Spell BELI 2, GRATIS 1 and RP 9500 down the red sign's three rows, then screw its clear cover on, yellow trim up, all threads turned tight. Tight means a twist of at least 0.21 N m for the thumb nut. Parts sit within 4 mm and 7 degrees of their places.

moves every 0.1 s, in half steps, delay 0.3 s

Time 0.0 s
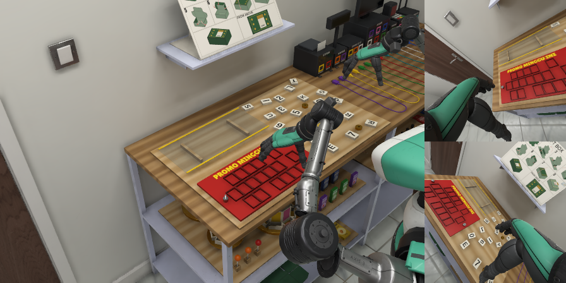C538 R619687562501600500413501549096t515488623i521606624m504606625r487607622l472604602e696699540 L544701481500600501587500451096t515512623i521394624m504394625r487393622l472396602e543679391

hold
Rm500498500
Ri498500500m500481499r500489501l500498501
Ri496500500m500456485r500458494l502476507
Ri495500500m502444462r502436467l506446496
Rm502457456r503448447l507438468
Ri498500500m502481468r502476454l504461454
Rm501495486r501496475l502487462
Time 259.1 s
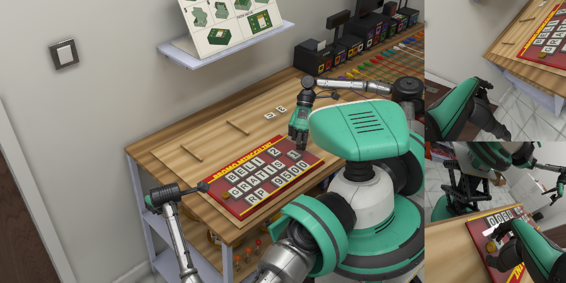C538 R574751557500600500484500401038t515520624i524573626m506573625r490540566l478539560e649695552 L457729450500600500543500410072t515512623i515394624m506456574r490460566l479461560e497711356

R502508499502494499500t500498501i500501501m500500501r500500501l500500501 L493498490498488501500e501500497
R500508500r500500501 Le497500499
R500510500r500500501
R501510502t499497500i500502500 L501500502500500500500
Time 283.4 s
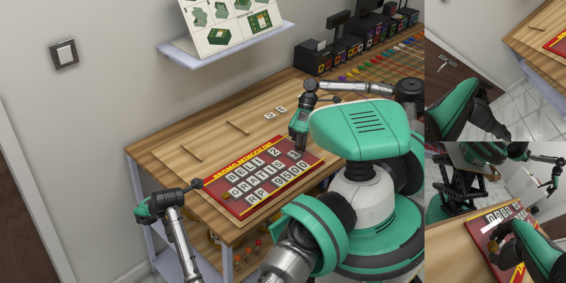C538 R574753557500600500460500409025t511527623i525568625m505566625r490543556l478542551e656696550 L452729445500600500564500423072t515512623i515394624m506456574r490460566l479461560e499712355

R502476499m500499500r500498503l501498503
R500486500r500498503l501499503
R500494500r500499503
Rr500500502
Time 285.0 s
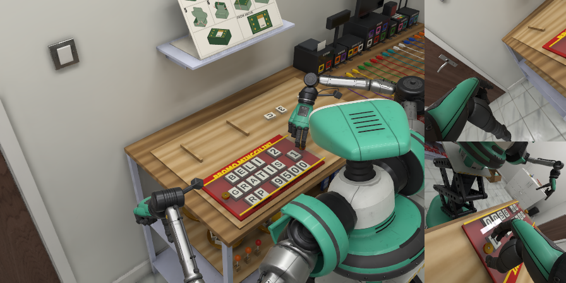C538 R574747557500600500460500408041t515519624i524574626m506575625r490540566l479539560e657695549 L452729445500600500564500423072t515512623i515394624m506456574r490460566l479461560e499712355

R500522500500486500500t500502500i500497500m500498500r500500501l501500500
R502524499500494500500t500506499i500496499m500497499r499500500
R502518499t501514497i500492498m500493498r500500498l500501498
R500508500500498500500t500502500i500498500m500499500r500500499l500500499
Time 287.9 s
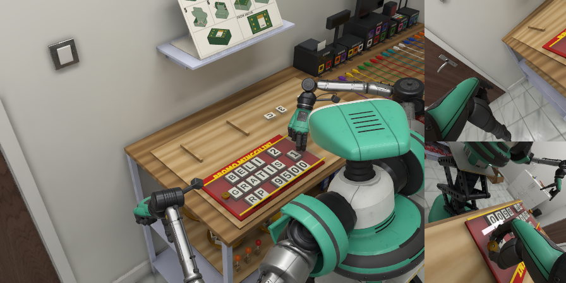C538 R574753557500600500458500409018t511531624i525562625m508564625r490541557l479540552e657697550 L452729446500600500564500423072t515512623i515394624m506456574r490460566l479461560e499712355

R500498500500518500500t516539480
hold
Rt518539480
Rt518539480i495480491m501483491
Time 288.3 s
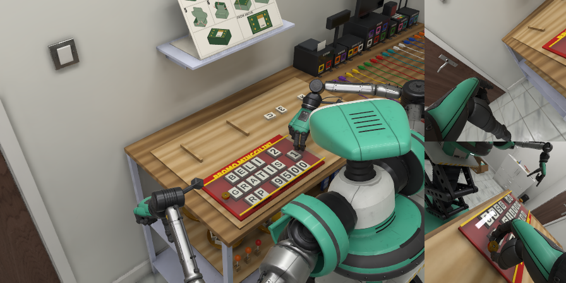C538 R574753557500600499439500421016t507532623i525561625m505564625r490542556l478542551e662698547 L452729445500600500564500423072t515512623i515394624m506456574r490460566l479461560e499711355

hold
hold
R499498498500512500500t518539480i495478491m501483492
R499498498500522500500
R499498498501518502500
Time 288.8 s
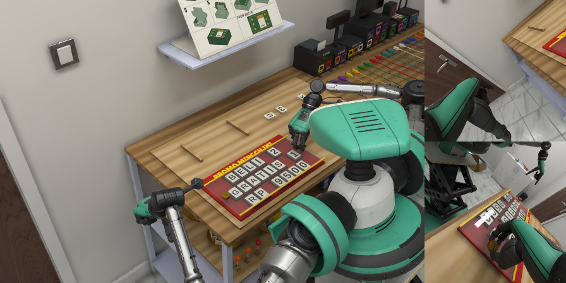C538 R574753558500600500439500421016t510532623i526562625m504562624r490543556l478542551e662698547 L452729446500600500564500423072t515512623i515394624m506456574r490460566l479461560e499711355

hold
hold
R499498498500512500500
R499498498500522500500t509539479i492479490
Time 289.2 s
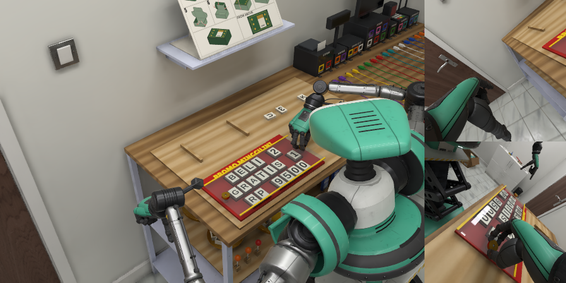C538 R574753558500600500431500427014t517532624i528560625m504562624r490543556l478542551e665698546 L452729446500600500564500423072t515512623i515394624m506456574r490460566l479461560e499711355

R499498498500518500500
hold
R500498496500504500500i489480490m501482491
hold
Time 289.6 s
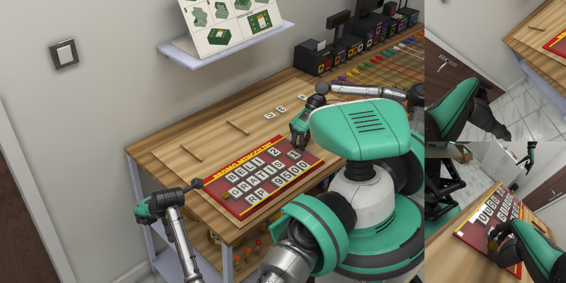C538 R574753558500600500424500435013t516532624i531558624m504562624r490543556l478542551e667699545 L452729446500600500564500423072t515512623i515394624m506456574r490460566l479461560e499711355

Ri488479489
R500498496
R500498496499498498500t508530487i489479490m500487494
R499498498500492500500t504511497i499493498m501495498
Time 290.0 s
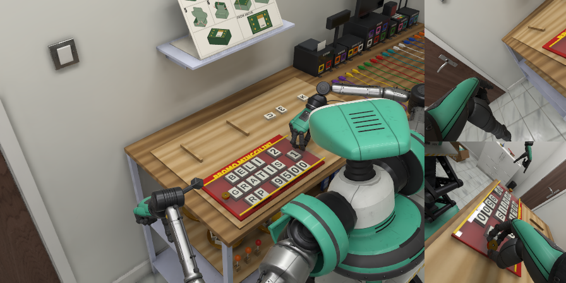C538 R574753558499600500423500436013t516532624i531559624m505562624r490543556l478542551e668699545 L452729446500600500564500423072t515512623i515394624m506456574r490460566l479461560e499711355

R497498499500486500500t502500500i504498499m501500500
R499498498500484500500t501499500i504500499m501501500
R501498497500484500500t501499499i502501499m500502499
R501500497500488500500t500499500i501502500m500502500
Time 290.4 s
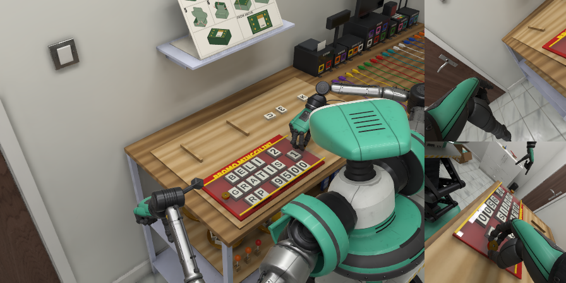C538 R574753558500600500427500431016t516530624i530560625m505563624r490543556l478542551e666699545 L452729446500600500564500423072t515512623i515394624m506456574r490460566l479461560e499711355

R500500500500494500500t500496499i499507500m500506500r500499502l500499502
Rt499490500i498512501m501514501r500499504l500499503
R500498500500498500500t499496500i495505501m501507501
R502492499t499494500i495507501m501507500r500499506l501499505
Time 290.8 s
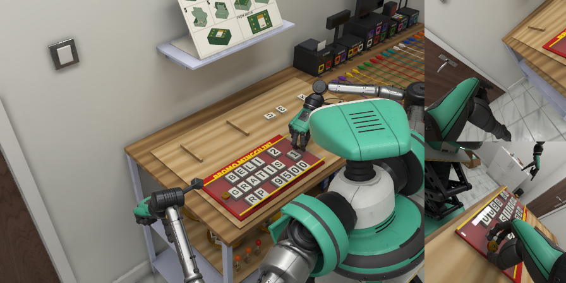C538 R574753557500600500433500425022t516527624i532563624m505566624r490542556l478541551e664699546 L452729445500600500564500423072t515512623i515394624m506456574r490460566l479461560e499711355

R502486499t500497500i497505501
R499474498i497505500m500501500r500500504l500500503
R499466498r500500502l500500502e498486501
R500470500i498501500r500500502 Le499506503
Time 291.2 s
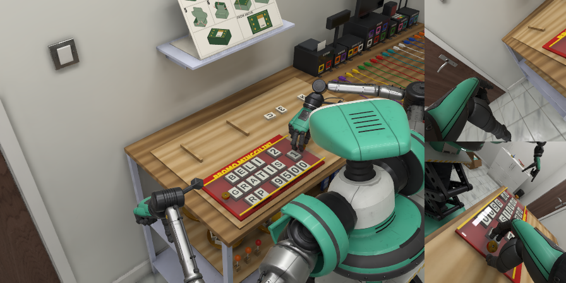C538 R574751557500600500434500425039t515520624i526572625m506576625r490541563l478540556e664698546 L452729445500600500564500423072t515512623i515394624m506456574r490460566l479461560e499711355

R500480500
Rl501500501
hold
R502500499
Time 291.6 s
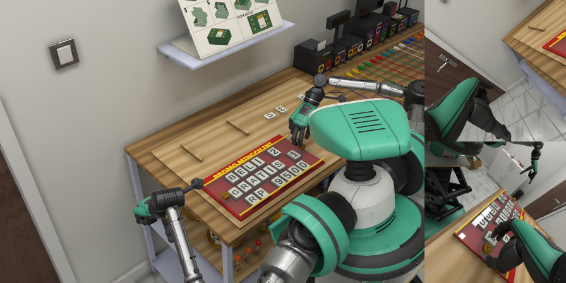C538 R574746557500600500434500425042t515518624i524575625m506576625r490541565l478540558e664697546 L452729445500600500564500423072t515512623i515394624m506456574r490460566l479461560e498712355

Rr500499501l500499501
hold
Rt500497501i499505501m500495498
Rt500488502i497515502m499480487
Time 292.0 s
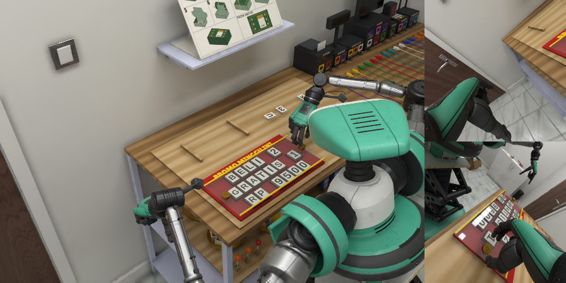C538 R574745557500600500434500425042t515518624i524575625m506576625r490540566l479539559e664697546 L452729445500600500564500423072t515512623i515394624m506456574r490460566l479461560e498712355

Rt500477501i494524500m499473471
Rt500474498i493523498m500474456
Rt500481497i494516496m501486467
Rm501495482
Rm501499494
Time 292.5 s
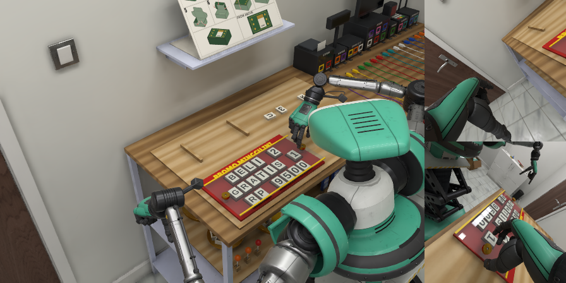C538 R574745557500600500434500425056t515502626i520594627m505552604r490540566l478539560e664697546 L452729445500600500564500423072t515512623i515394624m506456574r490460566l479461560e498712355

Rm500500495
Rm500501496
Rt500502501i499500500
R500498500499502498500t500511501i500495500
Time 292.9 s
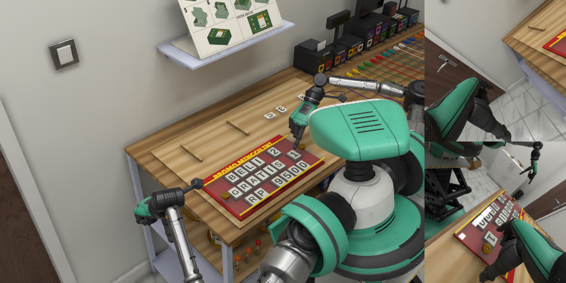C538 R574745557500600500434500425069t515488623i515602625m506543578r490540566l478539560e664697546 L452729445500600500564500423072t515512623i515394624m506456574r490460566l479461560e498712355

R500498500496506495500t500516501i500489500
R499500503491514491500t500514501i500489500
R499500503487522486500t500512500i500489500e493492503
R498500505479530483500t500512500i500488500
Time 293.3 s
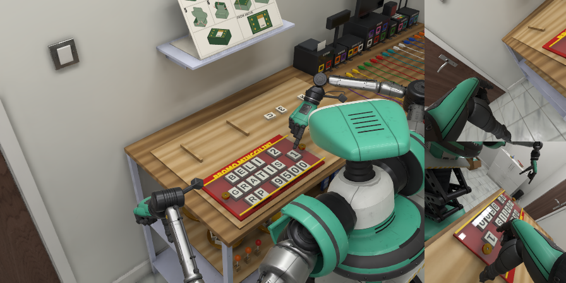C538 R574745557501600499433500426062t515494624i515598626m506544574r490540566l478539560e664697546 L452729445500600500564500423072t515512623i515394624m506456574r490460566l479461560e498712355

R498500505474538481500t500512500i500488500
R499504507466546479500t500501500i500499500
R500502509459552479500t501512499i501489499m500500498r500501498l501500499e501502502
R502502510454556482500t500499500i500497500m500499500r500501500l501500500e506506499
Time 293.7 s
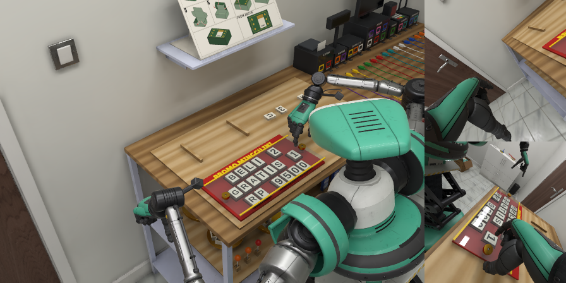C538 R574745558510598486421499439037t515511625i515583626m506544574r490540566l478539560e662696547 L452729445500600500564500423072t515512623i515394624m506456574r490460566l479461560e499712355

R505502511451558485500t500503500i500496500m500500501e517518494
R507504510449558491500t500507499i500492499m500500501r500499500e528530489
R508504507450558497500t501521496i502479495m500500497r500500497l500500498
R510504507453554502500t500503500i500497500m500500499r500499500l500501500
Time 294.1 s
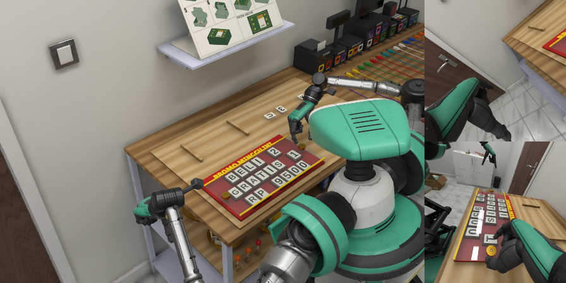C538 R574745558512587452403499475026t515517624i516575625m506543574r490541566l479539559e663698547 L452729445500600500564500423072t515512623i515394624m506456574r490460566l479461560e498712355

R509506505459548506500t500494501i499508501m500500501r500500501l500500501
R506510504466538507500l500500501
R505514502472530506500i499507501
R504514500483522506500
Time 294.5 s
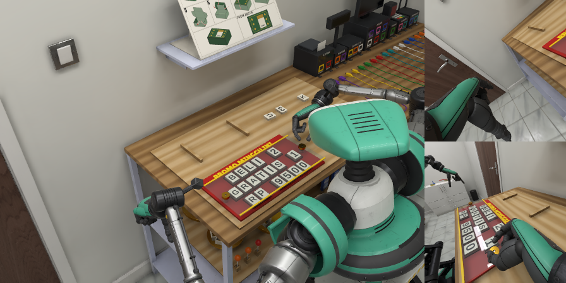C538 R574746558487564424401500516011t516528623i516564624m506543573r490540565l479539559e672704542 L452729446500600500564500423072t515512623i515394624m506456574r490460566l479461560e498712355

R503512501491514504500i500501500
R502508499495508503500
R500506500
R500502500
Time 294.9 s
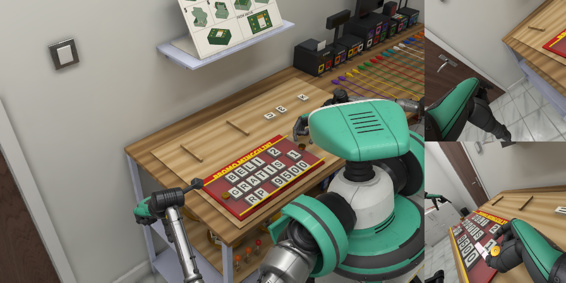C538 R575748559468549419407500536026t515519624i515575626m506543574r490540566l479539560e677707539 L452729446500600500564500423072t515512623i515394624m506456574r490460566l479461560e498712355

R500500500
hold
hold
R499506498t500504500i500497500
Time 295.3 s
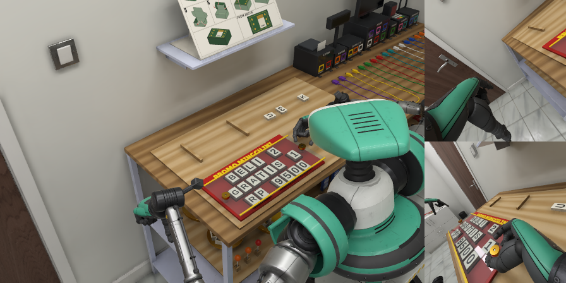C538 R575749559466547419408500539026t515518624i515575625m506543575r490540566l479539560e677707538 L452729445500600500564500423072t515512623i515394624m506456574r490460566l479461560e498712355

R497514495500498500500t500505500i500496500m500500499
R497520495t501516497i502485497m500500497r500501498l500500498
R497522499t500501500i500499500m500501500r500501500l501500500
R500518500i499501500m500500501r500500501
R500512500i498506501r500500501l500500501
R500504500
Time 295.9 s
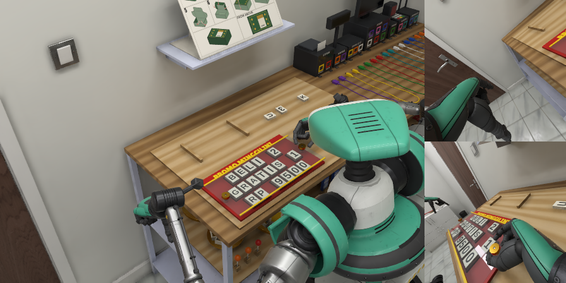C538 R574752558467547418407500538012t516528623i516567624m506543573r490540565l478539559e676708539 L452729445500600500564500423072t515512623i515394624m506456574r490460566l479461560e498712355

hold
Rt499504500i500498500
Rt499506500i500492500
Ri501489501
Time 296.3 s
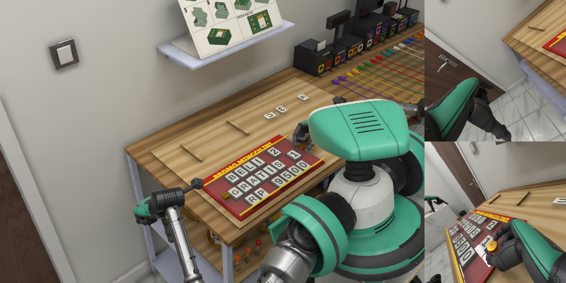C538 R574754558467547418407500538020t516522624i515572625m506543574r490541566l478539560e676708540 L452729445500600500564500423072t515512623i515394624m506456574r490460566l479461560e498712355

Rt499505500i500493500
Rt500501500i501498500
Rt501517495i502484494m500500498r500500498l501500499
Rt503531488i505471487m500500497r500500497l501500497
Rt504538482i507463481
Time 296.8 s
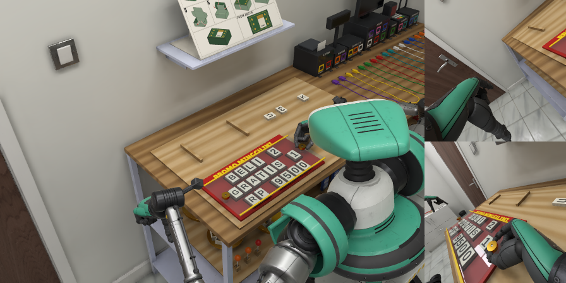C538 R574754558467547418407500538013t515527625i515567626m506543574r490541566l478539560e676708540 L452729446500600500564500423072t515512623i515394624m506456574r490460566l479461560e498712355

Rt504535484i506465483m500500497r500500497l501500497
Rt503538482i505462480m500500497r500500497l501500497
Rt504539480i507461479m500500497
Rt504533485i506467484m500500497r500500497l500500498
Rt503530488i505470487m500500497l500500498
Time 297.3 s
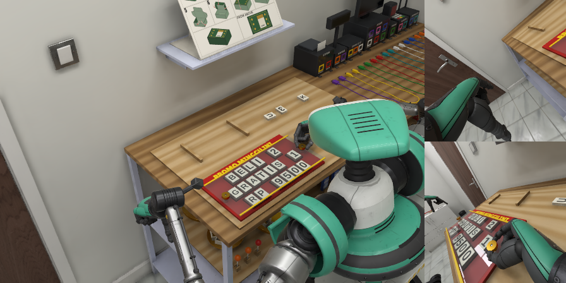C538 R574754558466547418408500538010t516529624i516565625m506543571r490540563l479539556e676708540 L452729446500600500564500423072t515512623i515394624m506456574r490460566l479461560e498712355

R499500498500500500500t504533485i506467484m500500497r500501497l500500498
R501500497500506500500t504534485i506466484m500500497r500501497l500501498
R501500497500512500500m500500497
R503498496500520500500t504533485i506467484m500501498r500501498
